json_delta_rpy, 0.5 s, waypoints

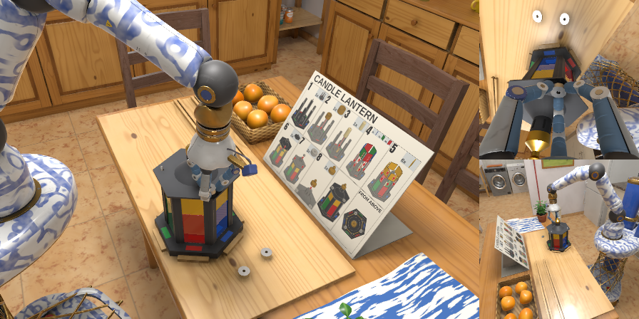R 317 -380 204, 5 12 -99, -86 51 2, 20, tips 0 -18 146, 14 10 145, -17 8 146. Base. Camera -147 -806 763, 63 48 -61, 62 -78 3

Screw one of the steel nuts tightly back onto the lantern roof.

{"arm": {"position": {"x": -0.1, "y": -0.8, "z": 7.0}, "rotation": {"roll": 0.2, "pitch": 1.0, "yaw": -4.1}, "grip": 0.18, "thumb": {"thumb_x": 0.0, "thumb_y": -3.5, "thumb_z": 0.1}, "index": {"index_x": 2.8, "index_y": 0.3, "index_z": -0.2}, "middle": {"middle_x": -1.4, "middle_y": 0.1, "middle_z": -1.3}}}
